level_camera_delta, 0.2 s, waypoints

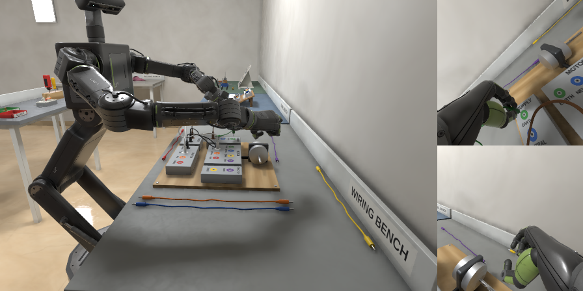R 165 259 866, 26 77 58, 89 -42 16, 15, tips 18 26 106, 17 68 108, 7 43 74, -10 40 66, -21 39 60. L 64 317 1156, 9 99 8, -99 9 7, 2, tips 15 -38 125, 24 -55 126, 7 -55 125, -10 -43 56, -22 -42 51. Base. Camera 407, 0 33 94, 100 0 0

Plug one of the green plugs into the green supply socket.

R500500500500500500501t500500500i500500500m500500500r500500500l500500500 L499504500500500501498t503479492i497510496m499509496r500500500l500500500 B500500500
